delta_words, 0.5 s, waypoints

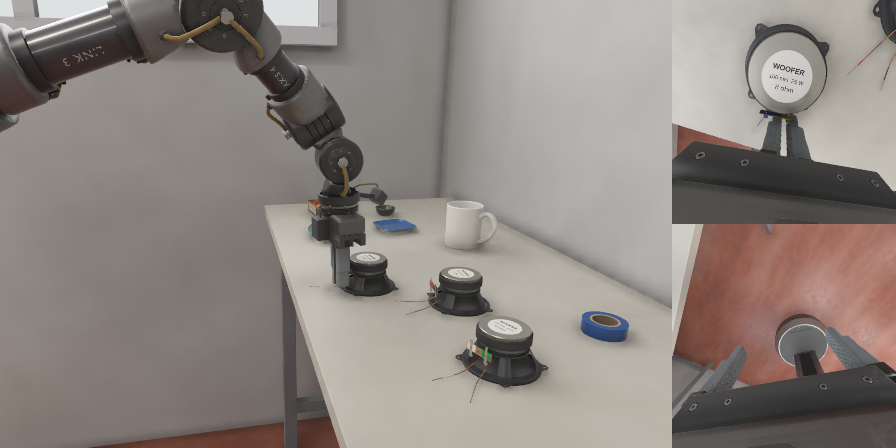R -212 131 164, 0 100 0, -54 0 -84, 110. L 11 325 816, 3 100 1, 37 0 -93, 9. Camera 1192, 0 27 96, 100 -1 0

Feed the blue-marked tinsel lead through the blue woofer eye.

R right 0 tipaway 0 L left 18 up 5 near 7 tipaway 5 tipright 13 open 1
